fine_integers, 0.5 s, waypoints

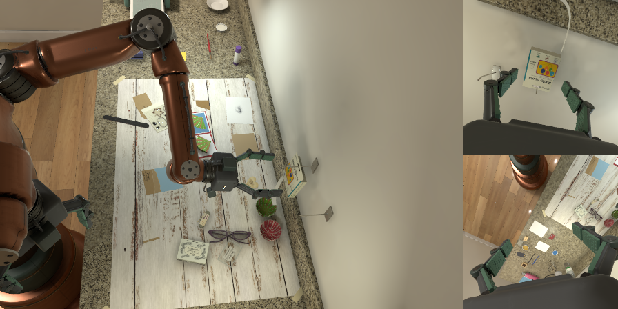R 510 19 487, 0 0 -100, 0 100 0, 138. L 681 568 263, 70 69 -18, -70 71 0, 108. Camera 846 -28 1197, -26 50 -82, 79 60 12
50989,1894,48689,20,-31396,-4,13800,68062,56757,26291,-6803,16511,5649,10796

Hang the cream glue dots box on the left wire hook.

50973,1881,48683,22,-31408,-12,13799,64415,53155,27150,-6851,16617,5660,10795
